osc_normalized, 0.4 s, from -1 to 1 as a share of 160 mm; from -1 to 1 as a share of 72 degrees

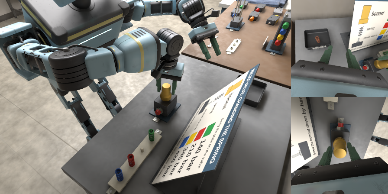R 489 58 116, -1 0 -100, -92 -40 0, 46. L 551 287 189, 72 -24 -65, -31 -95 0, 44. Base. Camera 837 -422 646, -50 52 -69, 74 67 -4

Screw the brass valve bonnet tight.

[0.003, 0.000, -0.005, 0.000, 0.000, 0.219, 0.16, 0.000, 0.000, 0.000, 0.000, 0.000, 0.000, 0.20, 0.000, 0.000, 0.000]
